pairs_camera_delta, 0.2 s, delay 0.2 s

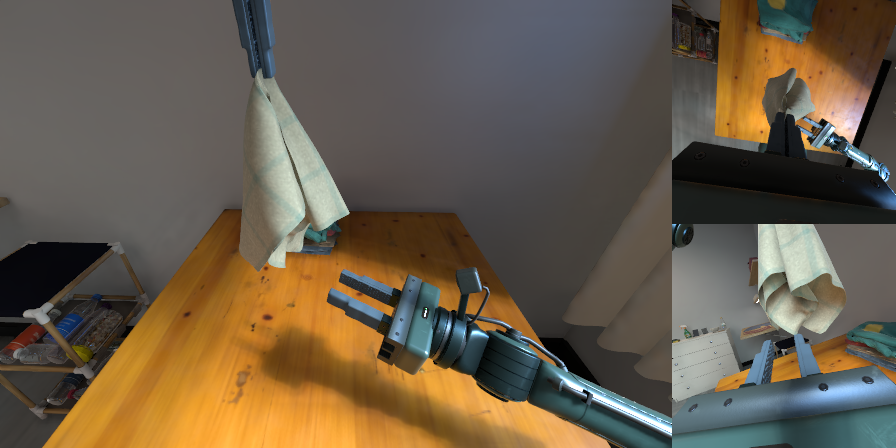R 9 87 379, -90 -37 24, 41 -49 77, 30. L -82 -177 309, 0 72 69, 100 5 -6, 2. Base. Head 0 32. Camera 1229, 0 -85 -53

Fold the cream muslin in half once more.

R: position x=-51 y=-12 z=-3 rotation rx=+1.0 ry=+1.8 rz=+4.6 | L: position x=+0 y=-19 z=-12 rotation rx=+0.1 ry=-0.1 rz=+0.0 grip=+2 | base forward=+0 left=+0 turn_left=+0.0 | head pan=+0.0 tilt=+0.1
